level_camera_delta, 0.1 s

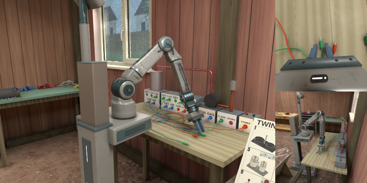R 378 492 1221, 33 86 -39, -76 -1 -65, 26. Base. Camera 522, 0 19 98, 100 2 0

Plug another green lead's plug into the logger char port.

R501511500500500500500 B500500500
